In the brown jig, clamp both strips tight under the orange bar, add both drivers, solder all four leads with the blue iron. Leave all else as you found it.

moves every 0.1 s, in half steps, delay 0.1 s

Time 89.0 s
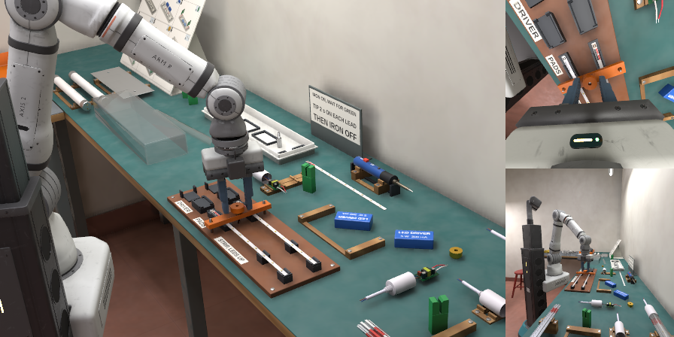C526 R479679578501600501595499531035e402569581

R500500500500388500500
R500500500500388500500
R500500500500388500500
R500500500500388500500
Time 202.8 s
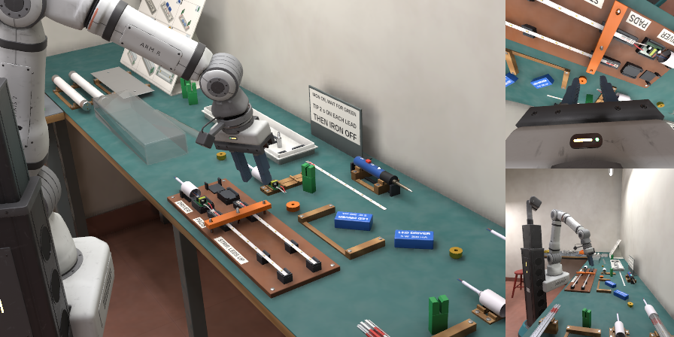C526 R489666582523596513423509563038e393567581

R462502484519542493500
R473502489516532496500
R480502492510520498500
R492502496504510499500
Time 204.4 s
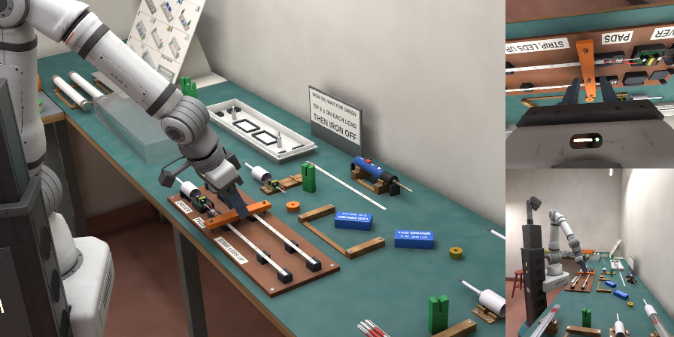C526 R480681578534592518452500588038e390566580

hold
R498500501500500500462
R500500500
hold
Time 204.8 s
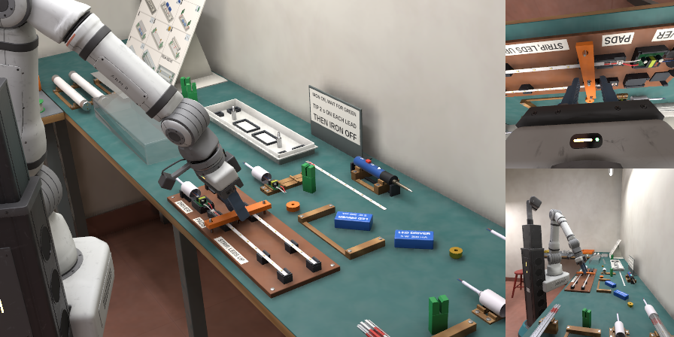C526 R480681578534592518452500588038e391567580

hold
hold
hold
hold
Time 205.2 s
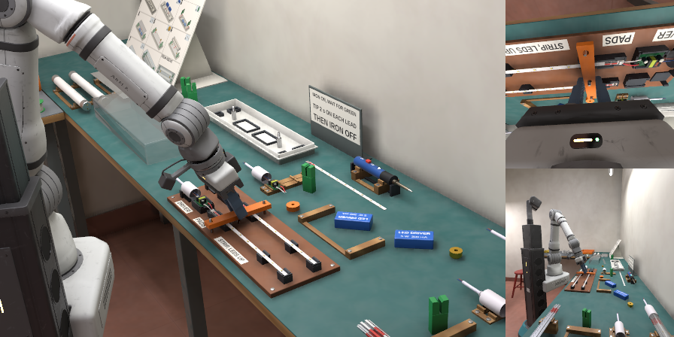C526 R480681578534592518452500588021e391567580

hold
R501476502
R502450499
R507424491
R519418476
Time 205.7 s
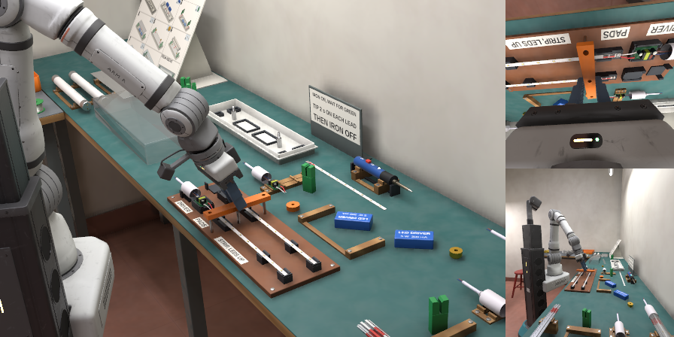C526 R480674578534592518452500588021e387566580

R540442445
R560476419
R572498404
R573500401500500500500
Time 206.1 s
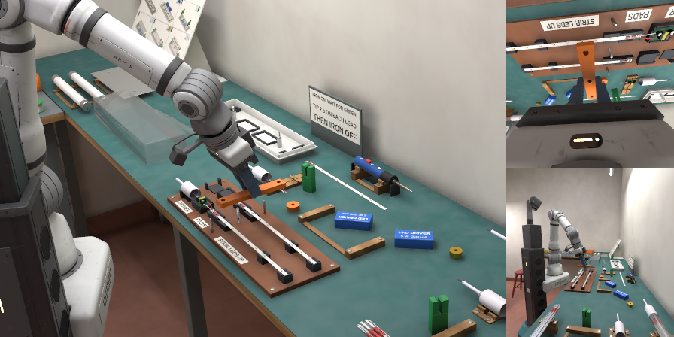C526 R490664565533592519452500588021e389566578

R571500402
R571500402
R571500402
R571500402
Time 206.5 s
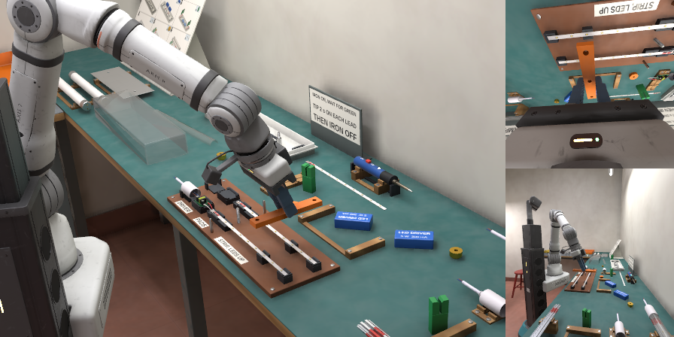C526 R505664544533592519452500588021e406571569

R569504403
R566508406
R558532419
R544556439
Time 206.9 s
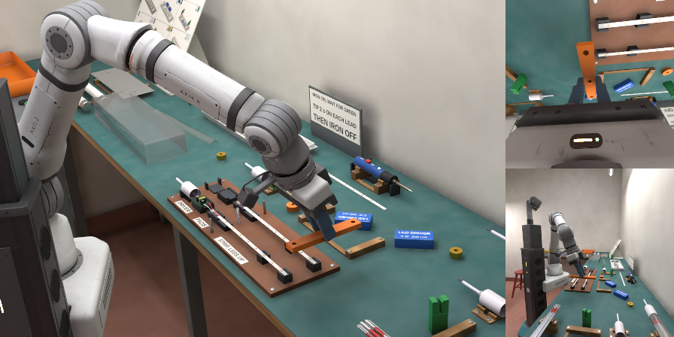C526 R520666524533592519452500588021e422580557

R524574468
R509576488
R502562499
R499544503
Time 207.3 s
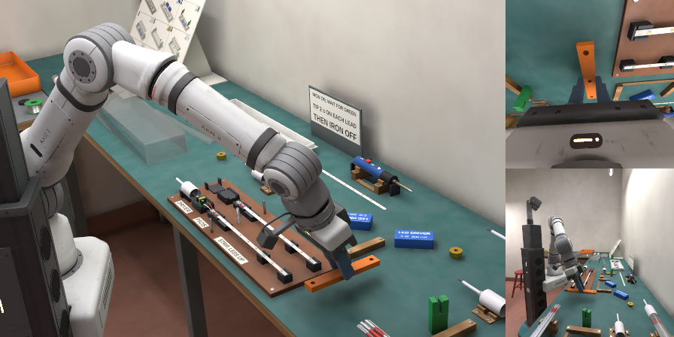C526 R525681518533592518452500588021e431589550

R499526503
R501514502
R500510500
R498510501
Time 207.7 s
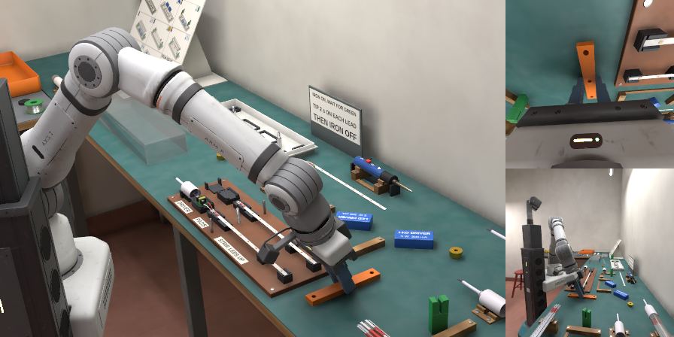C526 R525687518534592518452500588021e433591549

hold
hold
R498504501501500502515
hold
hold
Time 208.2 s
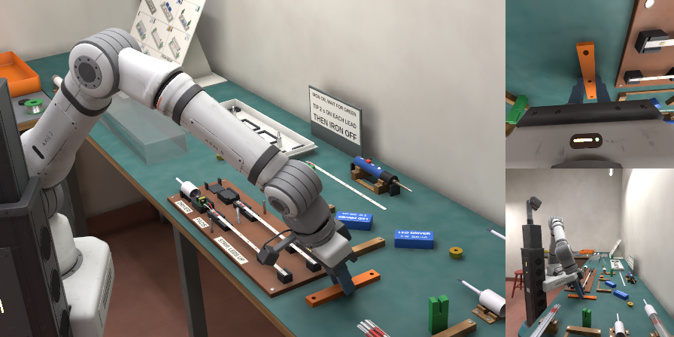C526 R525687518534592518452500588023e433591549

hold
hold
hold
R492478496
R482450492
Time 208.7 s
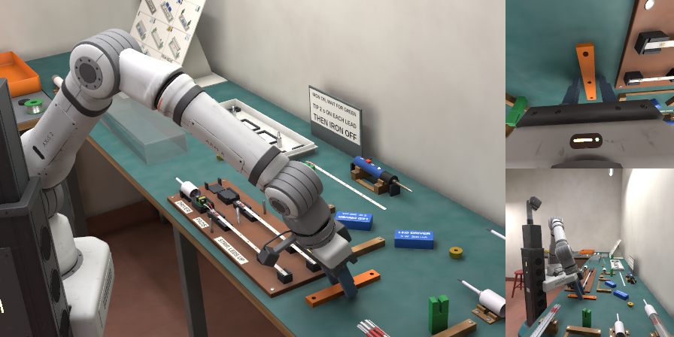C526 R525688518533592518452500588036e433591549

R472420487499502498500
R464408490500508500497
R459414511499524503500
R458432537497542503500
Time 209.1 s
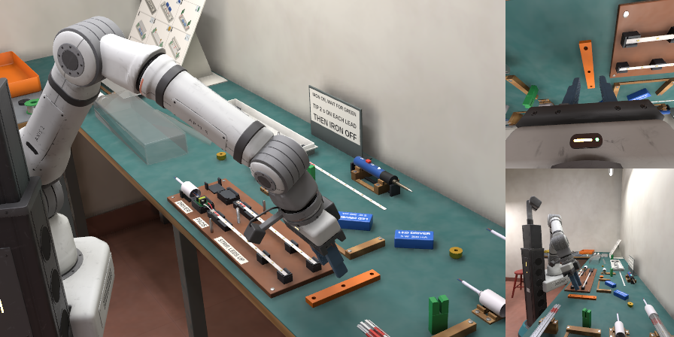C526 R519673516534592518454500589036e426585551

R464458560496554501497
R469482567498558501494
R472492570498560501500
R473492572500562500500
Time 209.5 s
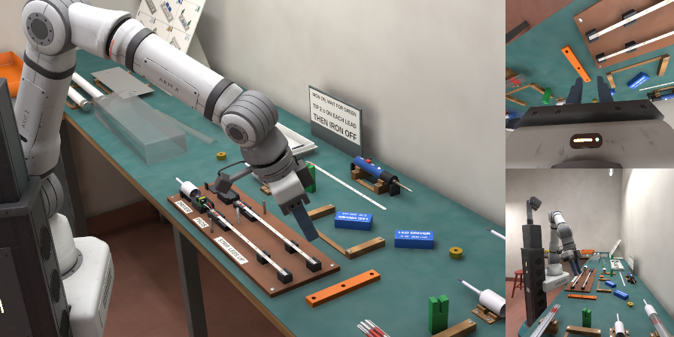C526 R511663526537593503489501599027e412574564

R472492574502562499500
R471492572502560499500
R471492572502562499500
R469492573502562499497
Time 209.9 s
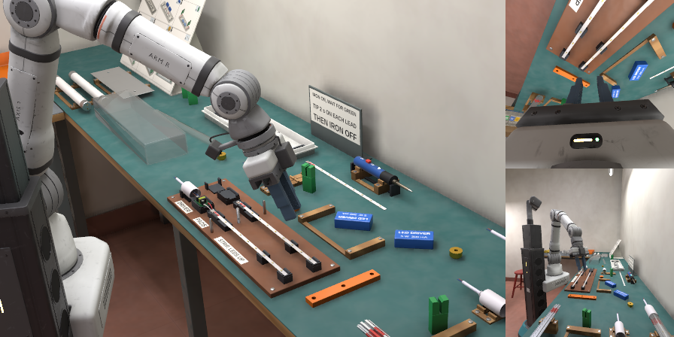C526 R505662542535593487533501595027e403570574

R469492573502562499500
R470492570499562498500
R472494563499556498500
R476494556499548498500
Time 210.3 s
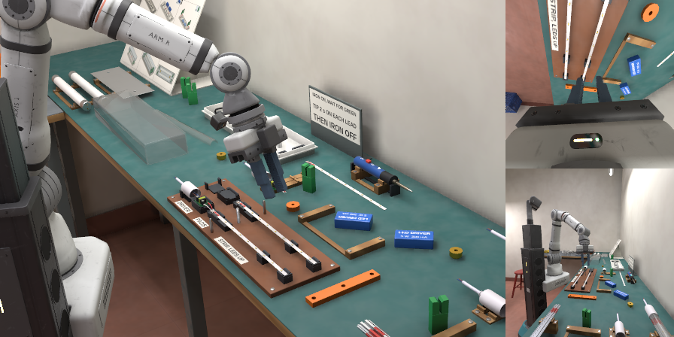C526 R498660557527592473571500571024e398568580

R483494540499534498500
R490496525499522498500
R493498511500512500500
hold
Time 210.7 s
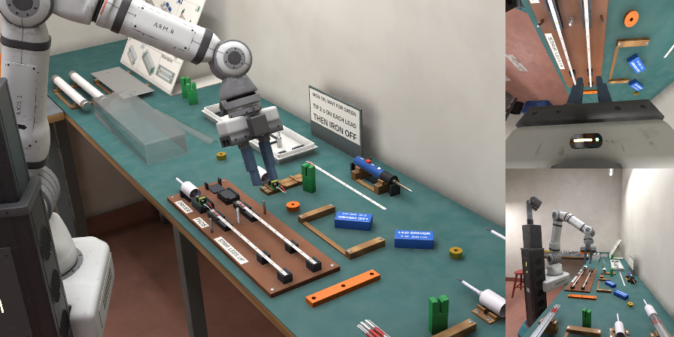C526 R494659566520592466587499550024e397568583

R501500502
hold
hold
hold
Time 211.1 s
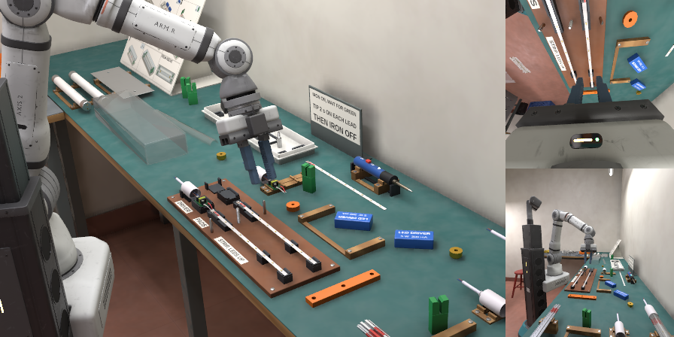C526 R494659567519592466588499548024e397568583

R501522497
R503544497
R505568496
R505578496
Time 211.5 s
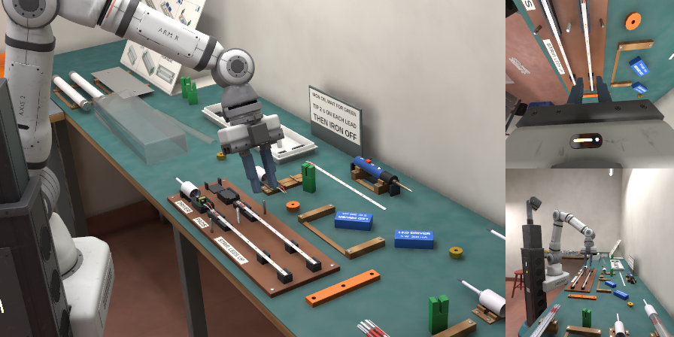C526 R494665566519592466588499548024e399568583

R503574497
R501562497502500499500
R500544500
R500530500
